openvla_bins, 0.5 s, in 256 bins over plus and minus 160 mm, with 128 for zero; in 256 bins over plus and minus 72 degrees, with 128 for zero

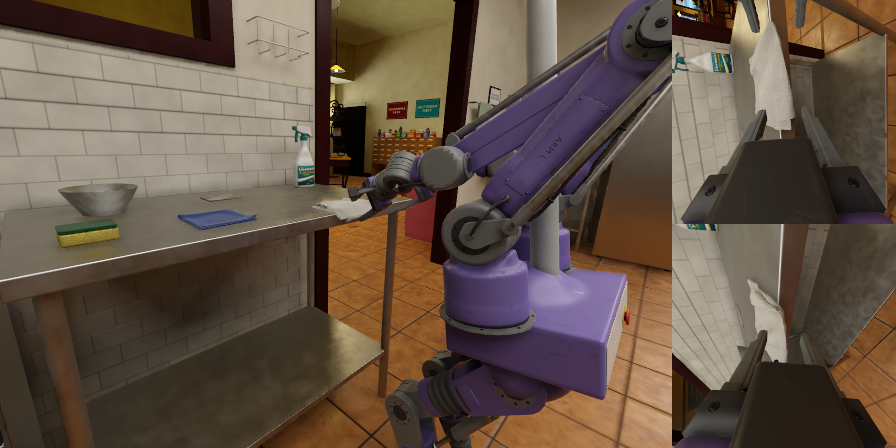R 160 -65 988, -81 38 44, 35 92 -15, 48. L 66 -45 900, -32 28 91, 36 92 -15, 51. Camera 1102, 2 -97 -25

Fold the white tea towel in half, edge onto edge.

107 130 151 128 128 128 154 107 130 151 128 128 128 163
